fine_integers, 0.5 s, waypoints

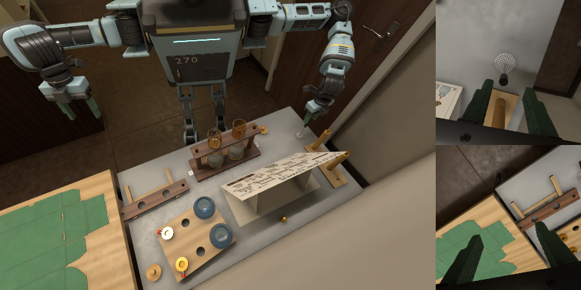R 399 -389 1098, 18 0 -98, 1 100 1, 70. L 317 501 855, 1 1 -100, -34 94 0, 41. Base. Camera 864 -3 1604, -51 6 -86, 11 99 0
39883,-38902,109828,146,29639,78,6989,31665,50138,85459,-5413,30846,63,4051,0,0,0

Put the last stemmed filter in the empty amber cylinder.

39952,-38687,109882,143,29644,46,6989,31716,50301,85339,-5415,30857,30,4051,-159,-567,-9
